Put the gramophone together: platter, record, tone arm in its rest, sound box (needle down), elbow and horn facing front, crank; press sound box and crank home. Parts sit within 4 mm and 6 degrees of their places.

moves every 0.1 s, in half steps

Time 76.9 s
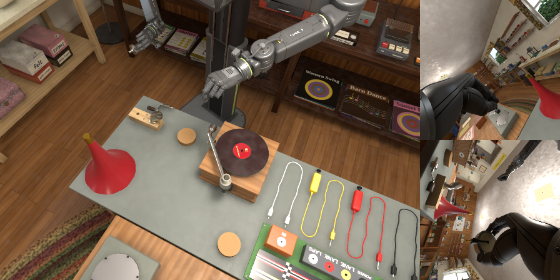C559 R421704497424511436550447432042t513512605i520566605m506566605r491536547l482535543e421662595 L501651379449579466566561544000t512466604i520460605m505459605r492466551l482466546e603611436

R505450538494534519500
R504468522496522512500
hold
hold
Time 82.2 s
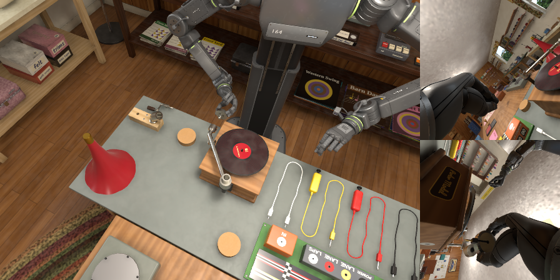C559 R518707408453503412575448458042t513512604i520566605m506566605r491536547l482535543e476667492 L591686355451572451566568532000t512466604i520461605m505459605r492465551l482466546e692632403

L390556567487548494500
L392552573487548494500e432548446
L395548576487548494500e429544449
L397546581487548494500e425540450
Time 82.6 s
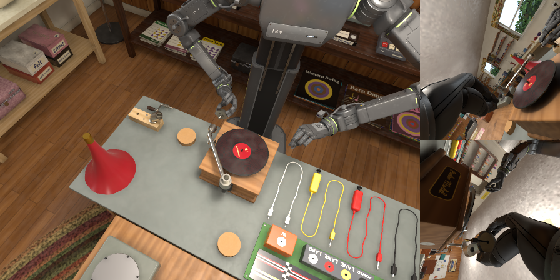C559 R518707408453503412575448458042t513512604i520566605m506566605r491536547l482535543e476667492 L574695366441570460574567509000t512466604i520461605m505459605r492465551l482466546e682640394

L401544584487548494500e422538454
L401542591487548494500e418536455
L404538594487548494500
L405536598490548495500
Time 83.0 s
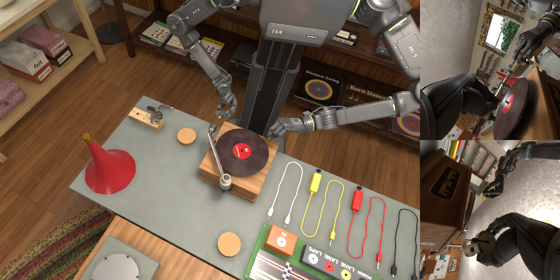C559 R518707408453503412575448458042t513512604i520566605m506566605r491536547l482535543e476667492 L560701378435570469576565488000t512466604i520461605m505459605r492465551l482466546e669646387

L408536599492546494500
L409538601492538496500
L412540597494528496500
L421540583
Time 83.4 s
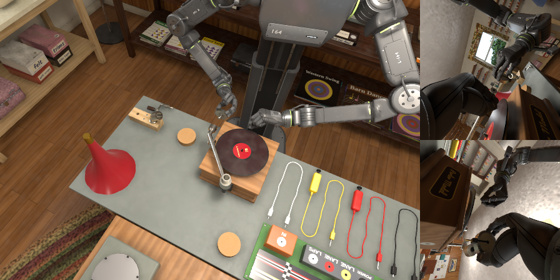C559 R518707408453503412575448458042t513512604i520566605m506566605r491536547l482535543e476667492 L545707393432571481572562469000t512466604i520461605m505459605r492465551l482466546e655652383

Rt500528493m500487497 L435538562
L458528536
L479516518
hold
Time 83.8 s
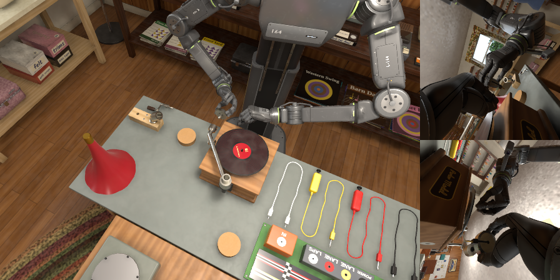C559 R518707408453503412575448458042t512512604i520566605m506567606r491536547l482535543e476667492 L537712401432571483572561467000t512466604i520461605m505459605r492465551l482466546e647660385

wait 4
Rt503528493
R501498504 L504500501
hold
hold
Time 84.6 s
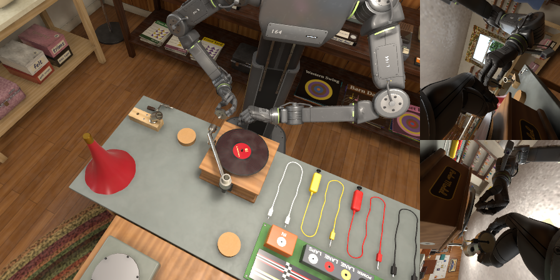C559 R518707408453503412575448458042t512512604i520566605m506567606r491536547l482535543e476667492 L537712401432571483572561467000t512466604i520461605m505459605r492465551l482466546e647660385

R503498501
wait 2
R493496486496500501500
R485496469493498505500
R478496457491498505500t504528493
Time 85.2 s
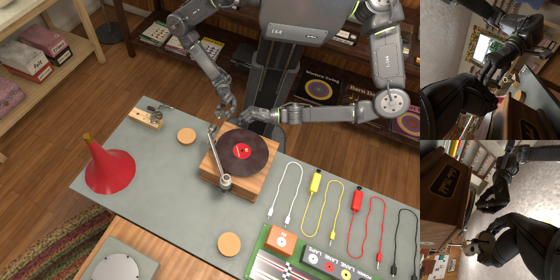C559 R517707407453501412575448459042t512512604i520566605m506567606r491536547l482535543e476668491 L537712401432571482572561467000t512466604i520461605m505459605r492465551l482466546e647660385

R476496451491498505500
R478496457492498503500
R483496464
R488498472
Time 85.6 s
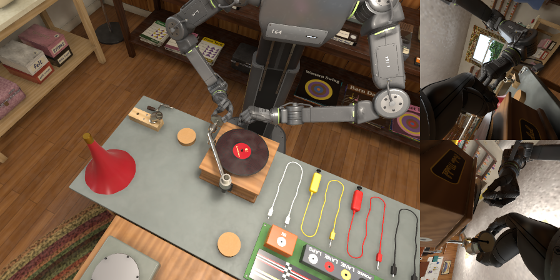C559 R514706399454497411577448462042t514512604i520566605m506566606r491536547l482535543e475669487 L537712401432571482572561467000t512466604i520461605m505459605r492465551l482466546e647660385

R490498478
R495498485
hold
hold
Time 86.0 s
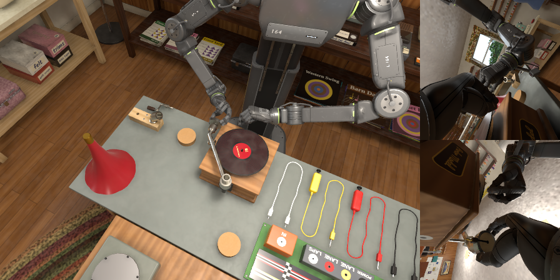C559 R512706397454496411577448462042t514512604i520566605m506566606r491536547l482535543e475669486 L537712401432571482572561467000t512466604i520461605m505459605r492465551l482466546e647660385

hold
R501498502
Rt500529493m499487497
R501498502501500502500t501533490i498483496m499485495 L500502500
R497498499501498508500t502542483i498478494m499480493 L489516500
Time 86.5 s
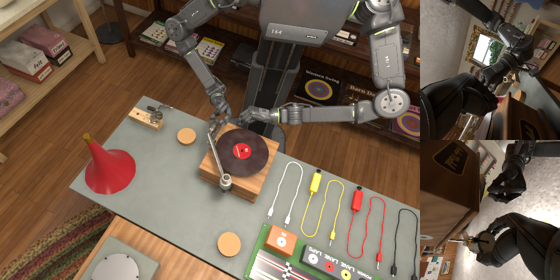C559 R512706396454496411577448462041t514512604i520566605m505566605r491536547l482535543e475669485 L537713401432571482572561467000t512466604i520461605m505459605r492465551l482466546e647660385

R495498498502498512500t503543483i498477494m500479493 L478530497
R492498494500496513500t504545481i497475493m500477492 L476536498
R492498494501496508500 L480534499
R494498496 L490526501
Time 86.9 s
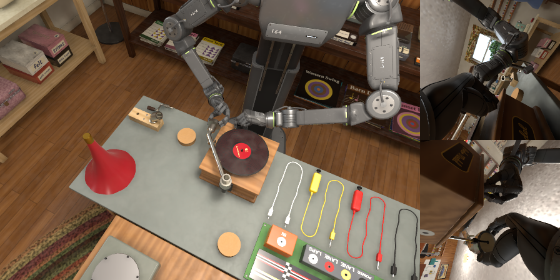C559 R511706395456495410580453463041t513512604i521565605m506565605r491536547l482535543e474668485 L533718400432571482572561467000t511465604i520461605m505459605r492465551l482466546e642662385

L498522505
L502524506t503483493i498506497m499509495
L502524506t504484493i497509496m499513494
L502524506t503491497i498506498m501510496
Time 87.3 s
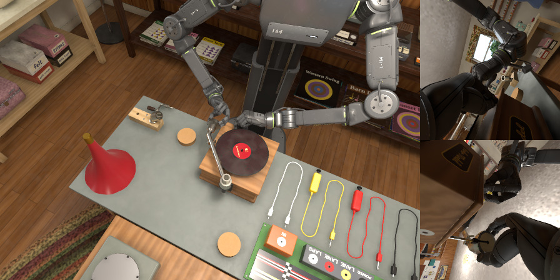C559 R511706395456494410581453464041t513512604i521565605m506565605r491536547l482535543e473668485 L533718400431570482571562467000t511461602i519460605m504460605r492465551l482466546e641662386

Lt502498500i499504499m502505499
Lm500505498r500500501l500500501
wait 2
Lt501498499r500500501
R497498497499500498500
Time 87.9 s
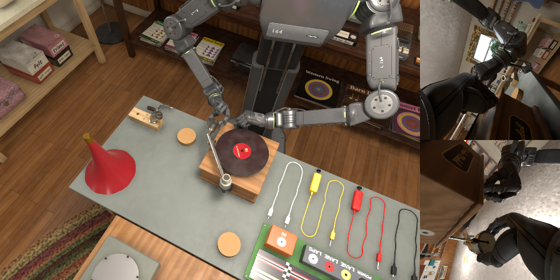C559 R511706395456494410581454464041t513512604i521565605m506565605r491536547l482535543e473668485 L534719400430570482571563467000t512460603i520459605m505458607r492466552l482466547e641662385

R495498493496500495500
R493498487494500489500 Ll500500501
R492498484
R491498482
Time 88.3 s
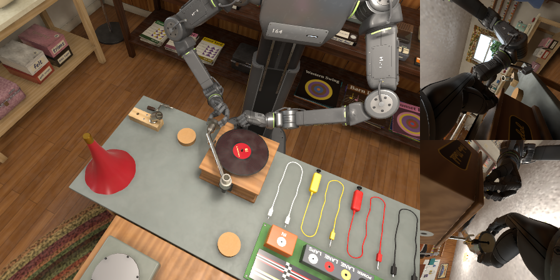C559 R510706395456494410579450464041t511511604i521564605m506565605r491536547l482535543e474668484 L533719400430569482571562467000t512460603i520459605m505459607r492466553l482466548e641662385

R490498478
R489500476t507546481i497477494
R489500476
L498522505501502496500
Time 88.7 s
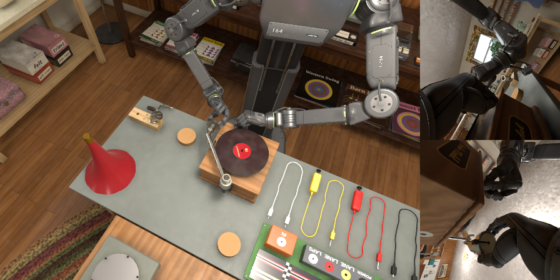C559 R510706395456494410578449465041t511511604i520564605m506565605r491536547l482535543e474669484 L534719400430569482571562467000t512461603i520458605m505458607r492466553l482466548e641662385

hold
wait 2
R493498486 L498516501
R495498493 L497510499
R499500498 L495502498
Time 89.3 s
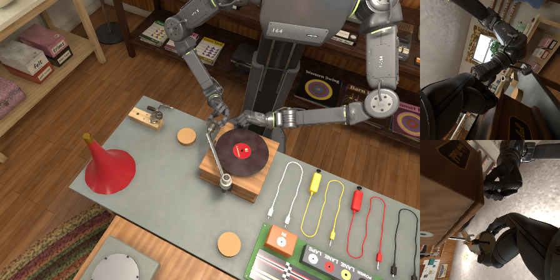C559 R510706395456494410578449465041t511511604i520564605m506565605r491536547l482535543e474669484 L533718400431570482571562467000t512461603i520458605m505459607r492466553l482466548e641662385

R503500503 L497496497
R508500504499502498500 L504486499
R512498504499504498500 L515476499e522488496
R515498507 L523466505t501498499i499502499m500502497e530484496
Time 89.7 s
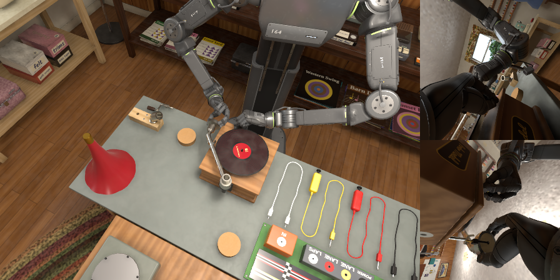C559 R511706395455495411578448464041t512511604i521564605m506565605r491536547l482535543e474669484 L533717400432571483572561467000t513462603i520460605m505460606r492466553l482466548e642661385

R518498508500504500500 L528464507t501497499i499502499e533484497
Rt504546481m498477491 L524472506t501494498i498503499m499503497
Lt501493497i498505498m499505497
Lt501492497i498506498m499506497l501500499
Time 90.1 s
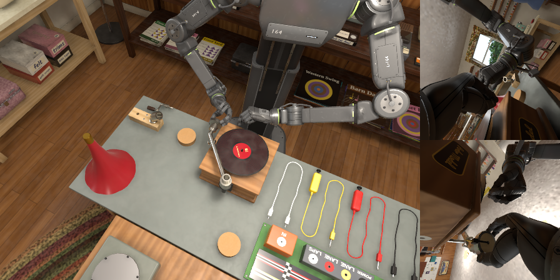C559 R513706396454495411577448463041t512511604i520565605m504565605r491536547l482535543e476670485 L537713400432571483572561467000t512461603i520458605m505458605r492466553l482466548e647659385

Lt502491496i498507497m500506496r500500499
Lt501494498i498505498m500505497r500500498l500500498
Lt501501500i499502499m500502499r500500498l500500498
Lt500502500i500501499m499501499r500500498
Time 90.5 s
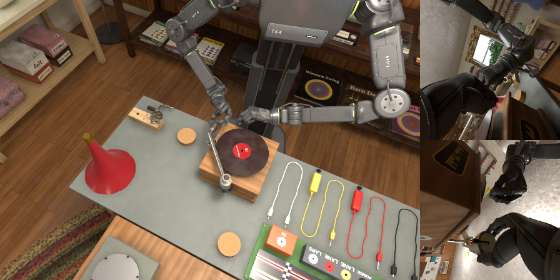C559 R513706396454495411577448463041t512511604i520565605m504565605r491536547l482535543e476670485 L537712400432571483572561467000t513461603i520458605m505458605r492466551l482466546e647659385

Li500501500m499501500
R504498505
R508498516t503546481 L501500502r499500500
R515498531 Lm500501499l500500501
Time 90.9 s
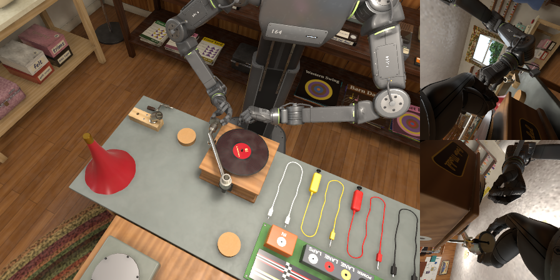C559 R513706397454495411577448463041t511511604i520565605m504565605r491536547l482535543e476670485 L537713400432571483572561467000t512462602i520458606m504458606r492466550l482466545e647659385

R521498541
R525498546 Lt501500500r500500501
R526498550502502499500
R526496550
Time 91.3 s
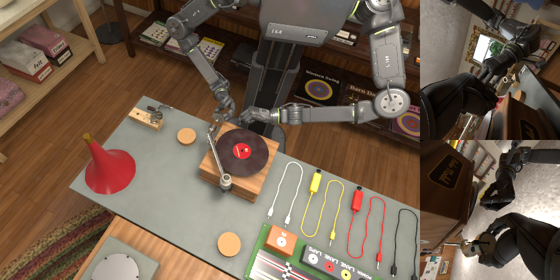C559 R517706404453495412577448462041t509511604i520564605m504565605r491536547l482535543e476669488 L537713401432571483572561467000t513462602i520458606m504458605r491466551l482466546e647659385

R520496539504500501500
hold
R506498511
R502500506500500500500
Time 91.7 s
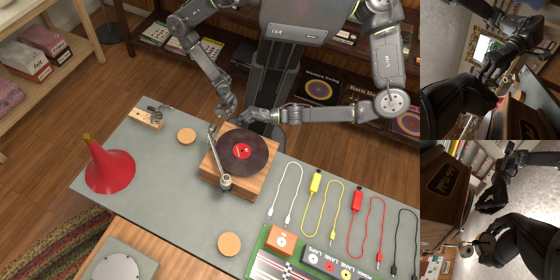C559 R518706408454497411577449461041t509511604i520564605m504565605r491536547l482535543e476668491 L537713401432571483572561467000t513462602i520458606m504458605r491466551l482466546e647659385

Lt500501500
Li500501500
R503498501
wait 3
R493500486497500499500
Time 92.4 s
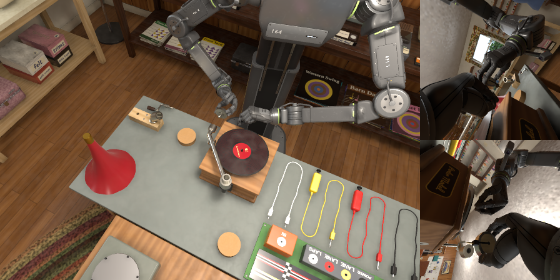C559 R518706408453497412577449461041t509511604i520564605m504565605r491536547l482535543e476668491 L537713400432571483572561467000t512463602i521458605m504458605r491466551l482466546e647659385

R485502469495498498500
R476504456492498496500
R474506452492498496500
R478504457
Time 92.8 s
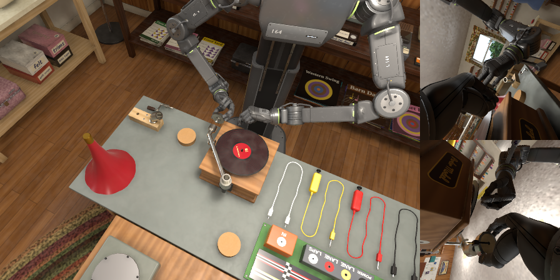C559 R515707401454494411576446464041t509511604i520564605m504565605r491536547l482535543e476669488 L537713400432571483572561467000t512463602i521458605m504458605r491466551l482466546e647659385

R483502466
R486500473
R490498478
R493498486
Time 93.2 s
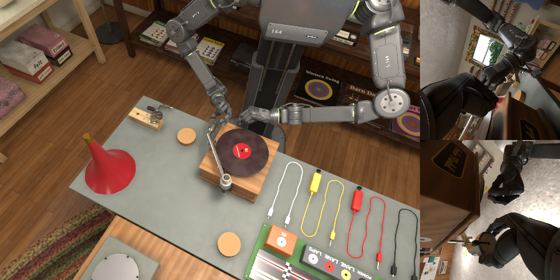C559 R513707397454494411576446464041t509511604i520564605m504565605r491536547l482535543e476670485 L537713401432571483572561467000t512463602i521458605m504458605r491466551l482466546e647659385

R497498491t508546481i498477493m501477491
hold
hold
hold
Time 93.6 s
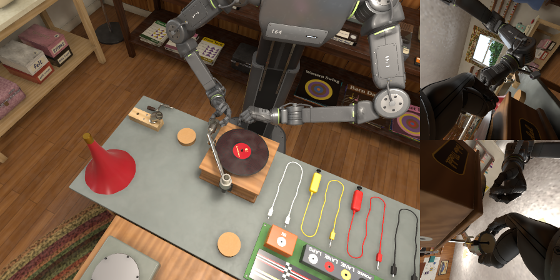C559 R512707396454494411576446464041t510511604i521564605m506565605r491536547l482535543e476670484 L537713400432571483572561467000t512463602i521458605m504458605r491466551l482466546e647659385

R500500500497500499500t507547480i496476493 L489514500
R497500497497502499500t508548480m498476491 L478530497
R494500494 L474538499
R492500494 L478534499
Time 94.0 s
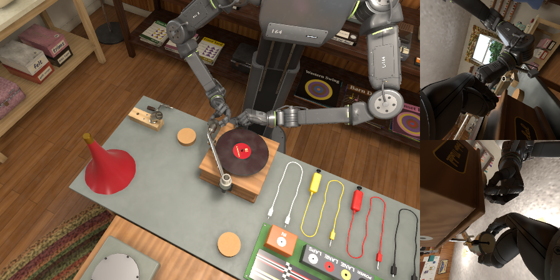C559 R511707395454494412575445464041t510511604i520564605m505565605r491536547l482535543e476671484 L534717400431571483572561467000t512463602i521458605m504458605r491466551l482466546e643661385

L488528502
R497498497500498500500 L498524505
L503522503i500502499m500502500
L504526505t501498500i499504499m500504499
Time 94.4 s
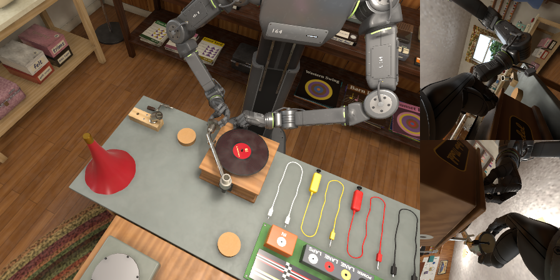C559 R511707395454494411576445465041t510511604i520564605m505565605r491536547l482535543e476671484 L533719400431570482571562467000t512461602i521458606m504458606r491466551l482466546e640661385

R499500498 Li499505498m500505498r500500501l501500501
hold
Lt501499500r500500501
Lt501499500m500505498r500500501
Li498508498
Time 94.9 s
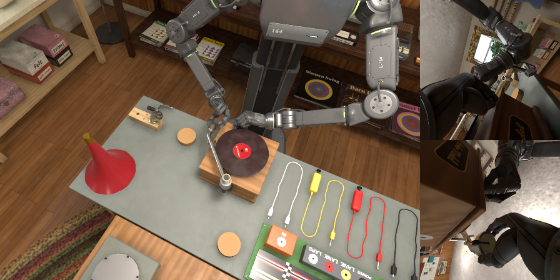C559 R511707395454494411576445465041t510511604i520564605m505565605r491536547l482535543e476671483 L533719400430569483570563467000t513460602i521456606m504458606r492466552l482466547e640661385

Rt508548479i497475492m500476490
hold
R497498492
R495498487499502498500
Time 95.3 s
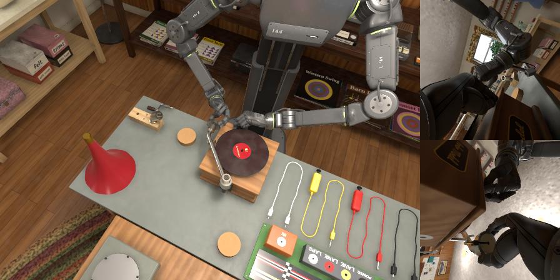C559 R511707395454494411576445465041t510511604i521564605m507565605r491536547l482535543e476671483 L533719400430569482571563467000t512459602i521456606m504458606r492466553l482466547e640662385

R492500484
R491500480
R490500478t510549479i496476493m497477491
R489500476500500500500
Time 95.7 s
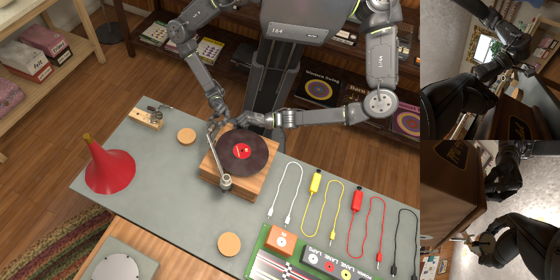C559 R511707394454494411575444465041t508510604i520563605m507564605r491536547l482535543e476671483 L533719400430569482571563467000t512460602i521457606m504458606r492466553l482466547e640662385

R487500475t509549479i497477493
R487500475
R487498475
hold
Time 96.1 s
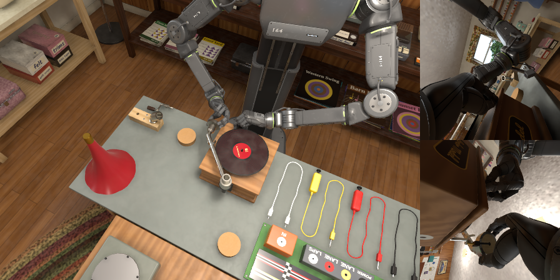C559 R511707394454493411575444465041t508510604i520563605m504564604r491536547l482535543e476671483 L533719400430569482571563467000t512460602i521457606m504458606r492466553l482466547e640662385

hold
R492500484 L499516503
R495500493 L498510501
R499500498 L497502499
